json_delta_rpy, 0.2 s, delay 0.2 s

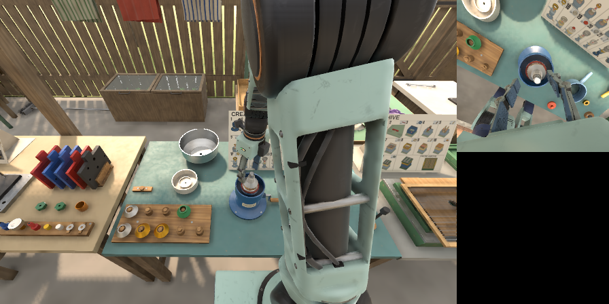R 417 59 220, 1 0 -100, 73 -68 1, 70. Base. Camera 0 135 765, 69 0 -73, 0 -100 0

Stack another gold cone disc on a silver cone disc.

{"arm": {"position": {"x": -15.9, "y": 41.5, "z": -18.4}}}
